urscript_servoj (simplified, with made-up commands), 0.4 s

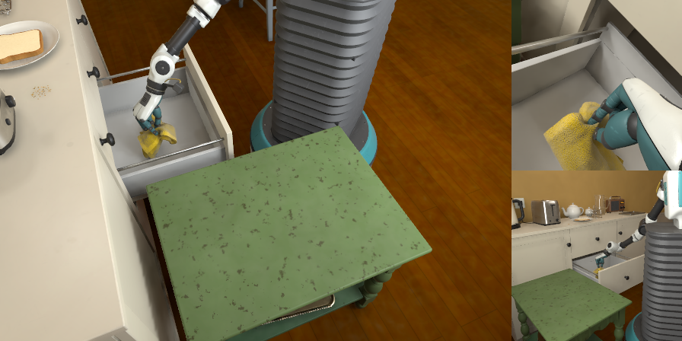R joints 25 25 32 -119 21 147, 520 -392 485, 4 11 -99, 96 -29 0, 0, tips 5 36 124, 18 47 124, 6 45 63, -10 43 56, -22 42 51. Torso joints 240. Camera 1096 311 1383, -53 -29 -80, -48 88 0
servoj([0.4427, 0.4341, 0.5501, -2.0853, 0.3728, 2.5662])
rq_move(255)
set_thumb([0.005, 0.036, 0.124])
set_index([0.018, 0.047, 0.124])
set_middle([0.006, 0.045, 0.063])
set_ring([-0.010, 0.043, 0.056])
set_little([-0.022, 0.042, 0.051])
set_torso([0.240])

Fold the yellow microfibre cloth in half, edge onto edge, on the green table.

servoj([0.4089, 0.4496, 0.6048, -2.0384, 0.3904, 2.5306])
set_thumb([0.016, 0.049, 0.120])
set_index([0.020, 0.035, 0.119])
set_middle([0.006, 0.044, 0.063])
set_ring([-0.010, 0.042, 0.056])
